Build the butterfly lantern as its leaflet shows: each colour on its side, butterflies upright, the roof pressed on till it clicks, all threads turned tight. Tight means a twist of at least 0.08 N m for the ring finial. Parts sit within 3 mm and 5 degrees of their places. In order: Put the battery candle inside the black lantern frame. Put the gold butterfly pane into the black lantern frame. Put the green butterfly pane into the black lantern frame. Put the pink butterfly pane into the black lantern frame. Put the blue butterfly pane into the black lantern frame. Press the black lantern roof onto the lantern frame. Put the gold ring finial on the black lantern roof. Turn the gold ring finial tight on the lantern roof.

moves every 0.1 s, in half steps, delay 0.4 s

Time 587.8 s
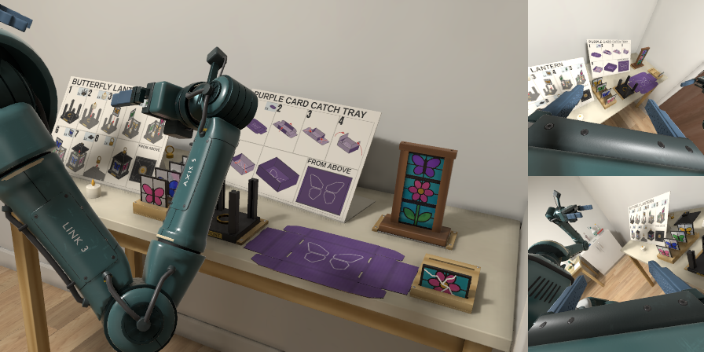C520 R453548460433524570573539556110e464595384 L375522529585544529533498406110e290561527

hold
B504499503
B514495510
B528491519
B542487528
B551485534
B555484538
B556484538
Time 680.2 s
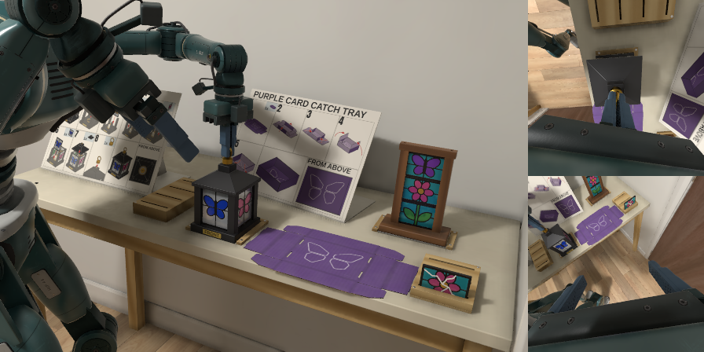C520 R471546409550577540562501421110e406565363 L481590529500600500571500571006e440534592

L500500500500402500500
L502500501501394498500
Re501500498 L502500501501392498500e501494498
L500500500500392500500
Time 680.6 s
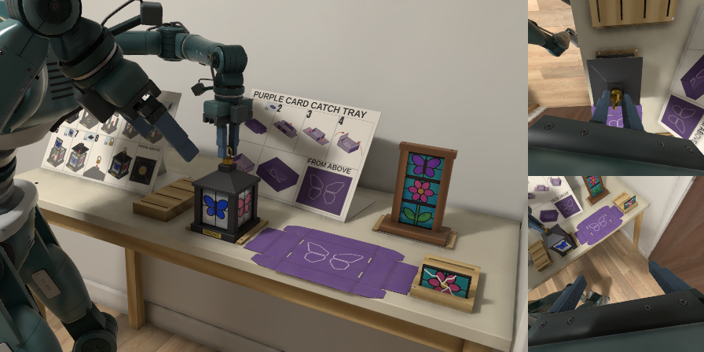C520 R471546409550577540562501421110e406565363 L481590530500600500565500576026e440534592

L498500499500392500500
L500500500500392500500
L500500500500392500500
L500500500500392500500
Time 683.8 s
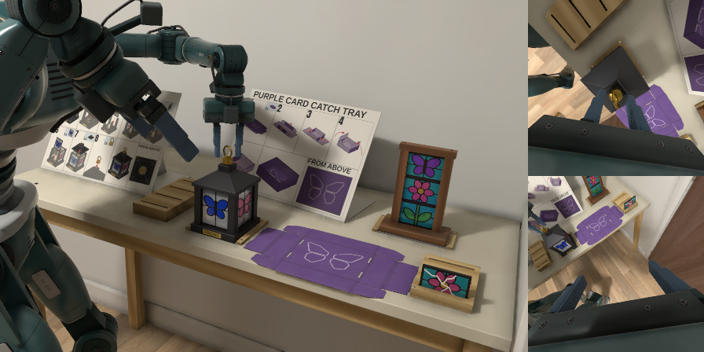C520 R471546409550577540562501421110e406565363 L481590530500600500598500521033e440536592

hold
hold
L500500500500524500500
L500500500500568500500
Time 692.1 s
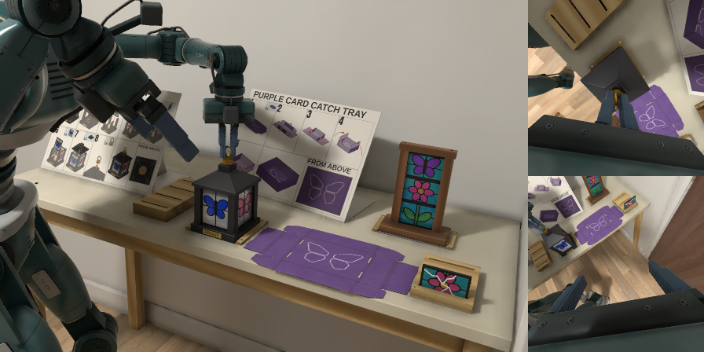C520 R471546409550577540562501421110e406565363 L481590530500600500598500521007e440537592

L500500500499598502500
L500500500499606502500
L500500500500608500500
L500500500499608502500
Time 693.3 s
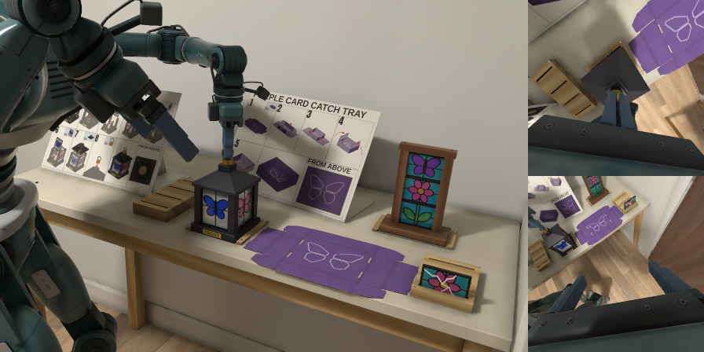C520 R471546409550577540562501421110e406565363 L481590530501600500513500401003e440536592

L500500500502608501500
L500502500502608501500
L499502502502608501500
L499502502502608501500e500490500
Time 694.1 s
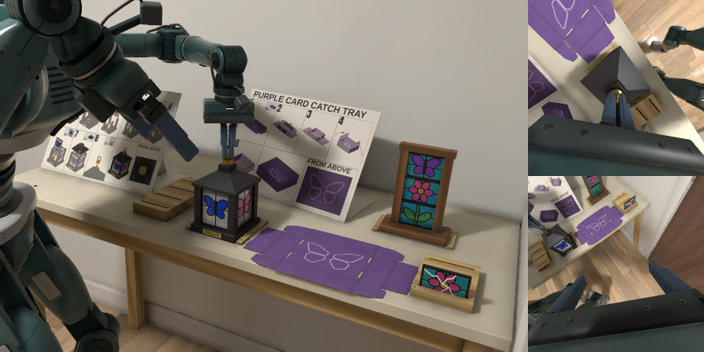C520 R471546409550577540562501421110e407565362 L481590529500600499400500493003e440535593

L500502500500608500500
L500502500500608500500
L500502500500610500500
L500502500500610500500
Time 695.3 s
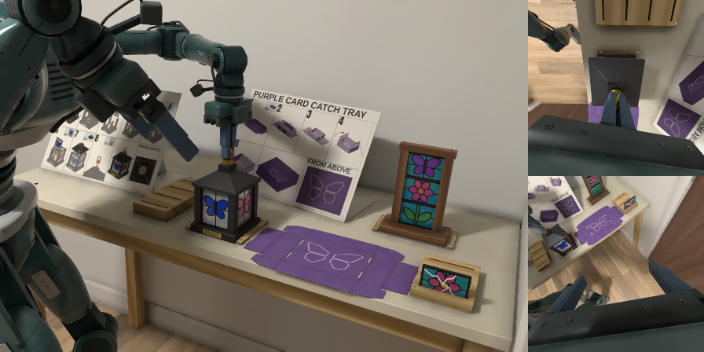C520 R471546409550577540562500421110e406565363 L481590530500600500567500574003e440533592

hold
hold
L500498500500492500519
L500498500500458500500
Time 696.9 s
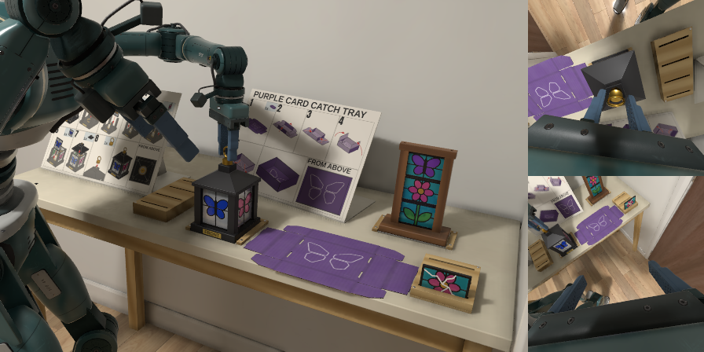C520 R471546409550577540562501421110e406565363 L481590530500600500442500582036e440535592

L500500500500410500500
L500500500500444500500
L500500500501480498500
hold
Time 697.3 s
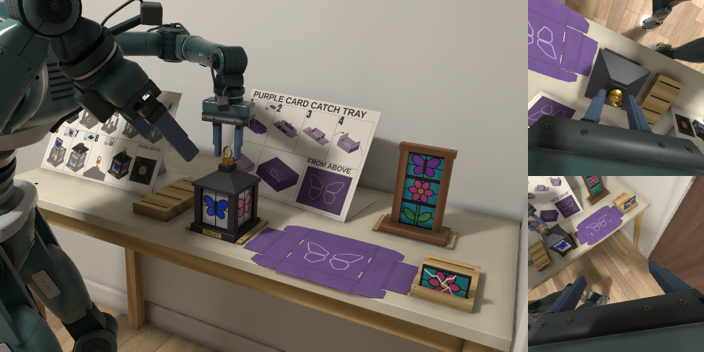C520 R471546409550577540562501421110e406565363 L481591530500600500402500522036e440535592

L500500500500500500463
hold
hold
hold
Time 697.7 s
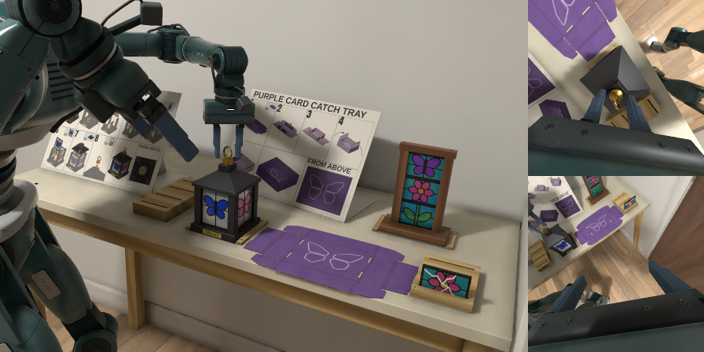C520 R471546409550577540562501421110e406565363 L481590530500600500402500479036e440535592

hold
L500500500
hold
hold
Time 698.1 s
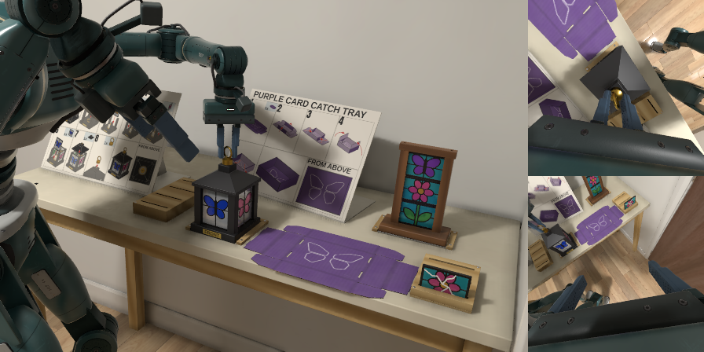C520 R471546409550577540562501421110e406565363 L481590530500600500402500478015e440535592

L500500500500508500500
L500500500500542500500
L500500500500576500500
L500500500499594502500
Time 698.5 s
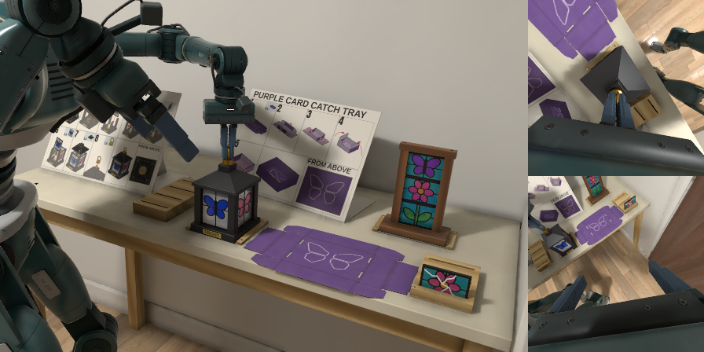C520 R471546409550577540562501421110e406565363 L481590530500600500402500479004e440535592

L500500500499598502500e501494498
L500500500499602502500
L500500500499606502500
L500500500499610502500
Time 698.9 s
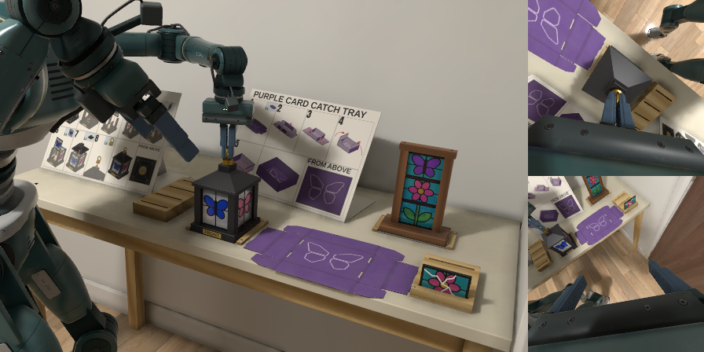C520 R471546409550577540562501421110e406565363 L481590530500600500402500518003e440535592

L500502500500610503500
L500502500500610503500
L499502502500606503500
L499502502500584503500
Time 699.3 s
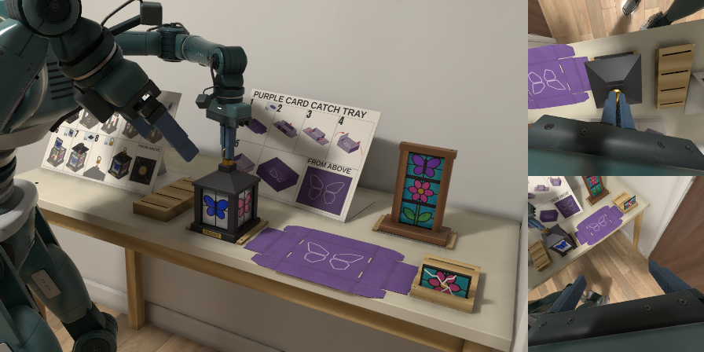C520 R471546409550577540562500421110e406565363 L481591530501600500443500582003e440534592

L499504502500560503500
L499504502500540503500
L499506502500526503500
L499506502502518501500
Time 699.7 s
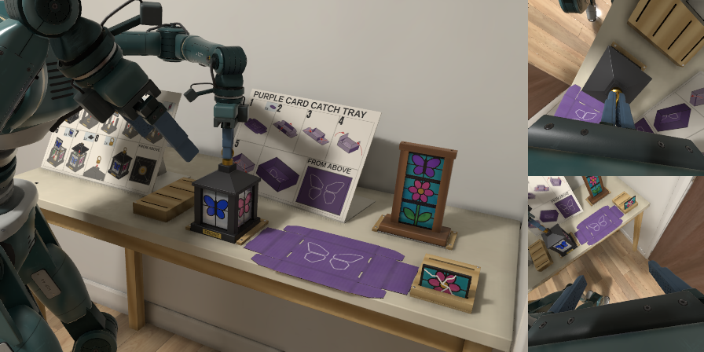C520 R471546409550577540562501421110e406565363 L481591529501600500518500598003e440534593

L499506502502510501500
hold
L499506502502502501500
hold
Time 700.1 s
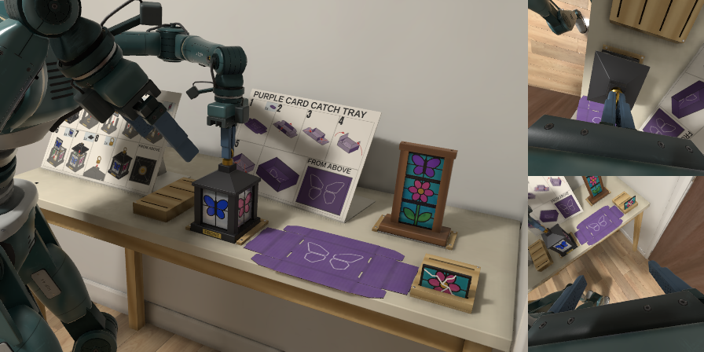C520 R471546409550577540562501421110e406565363 L481591529501600499544500590003e440535593

hold
L499504502502500501510
L499502502502500501526
L500500500
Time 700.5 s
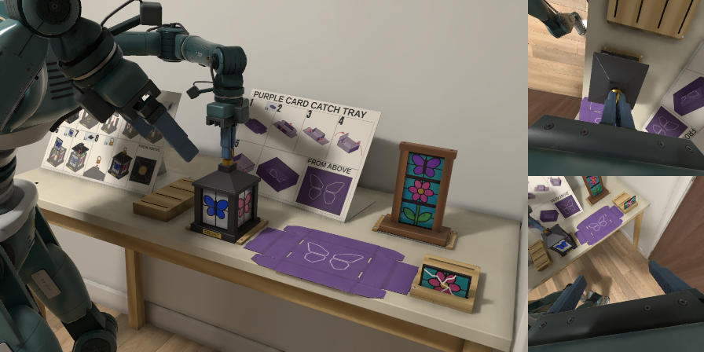C520 R471546409550577540562501421110e406565363 L481591529501600499547500588003e440535593

hold
hold
L500496500
L500480500
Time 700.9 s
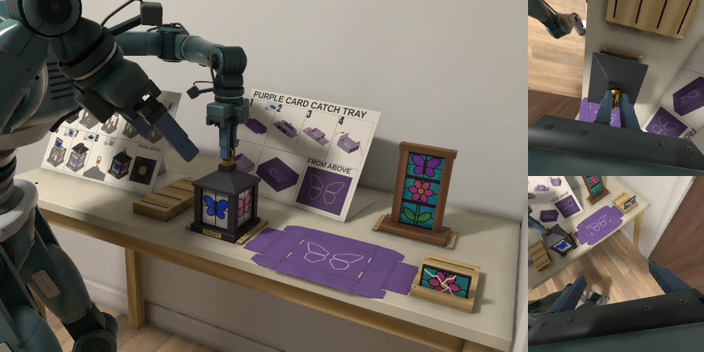C520 R471546409550577540562501421110e406565363 L481591530501600500547500588019e440535593

L497460500500500503500
Re501500498 L482446504502500507500e499466502
L461442508506500512500
L436454514511500518500
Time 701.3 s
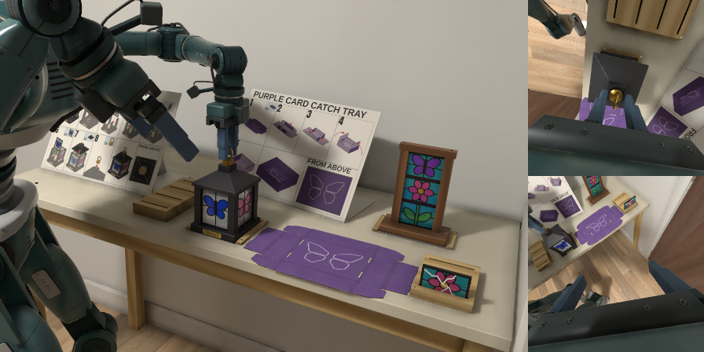C520 R471546409550577540562501421110e406565363 L481590530500600500547500588029e440534592

L419472521513500525500
L413482522514500528500e490482510
L421484518513500525500e490466507
L441488515511500518500e490458503
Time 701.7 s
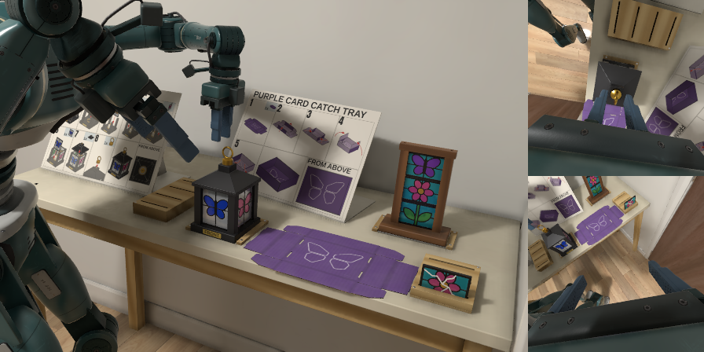C520 R471546409550577540562501421110e406565363 L475579531494600503547500588029e440528593

L460492510508500513500e493464500
L479496504e497478498
Le499498502
hold
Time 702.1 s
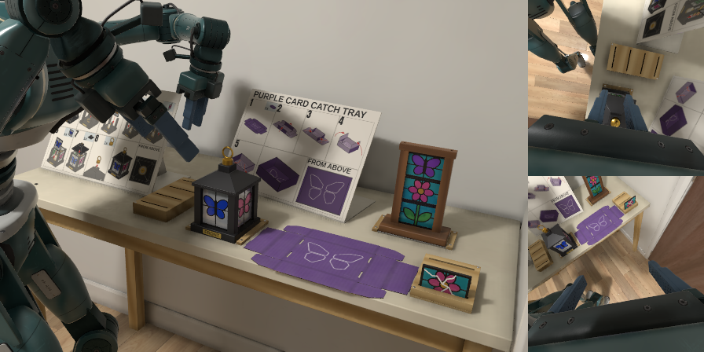C520 R471546409550577540562501421110e406565363 L458575535477596513547499588029e437523595

hold
L500500500
hold
hold
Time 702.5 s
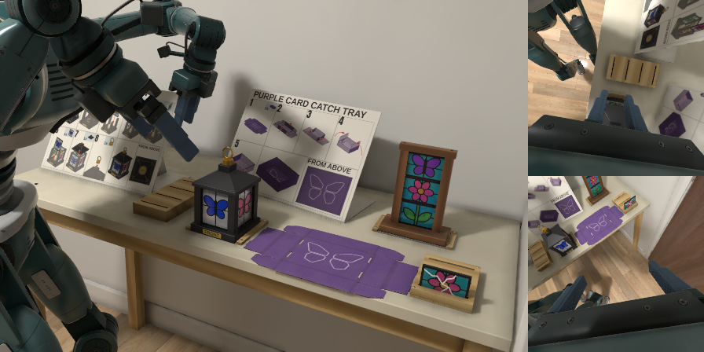C520 R471546409550577540562501421110e406565363 L454574536473595515547500588029e436518595

hold
hold
hold
hold
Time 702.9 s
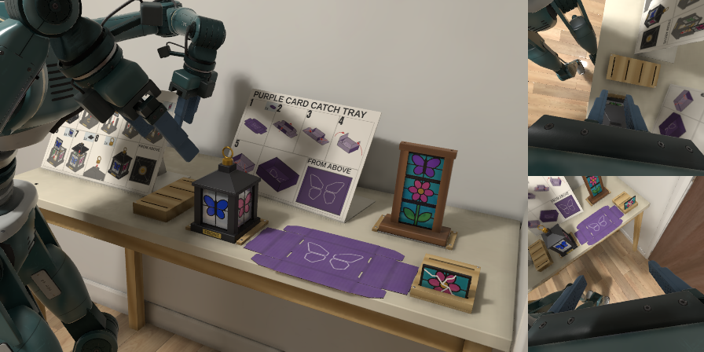C520 R471546409550577540562501421110e406565363 L454574536472595515547500588029e436519595

hold
hold
hold
hold
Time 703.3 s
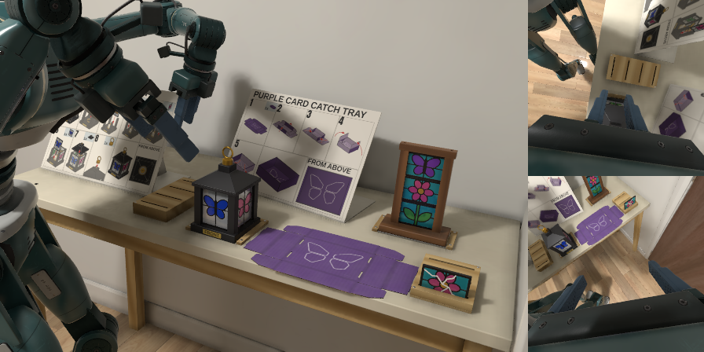C520 R471546409550577540562501421110e406565363 L454574536472595515547500588029e436519595

done
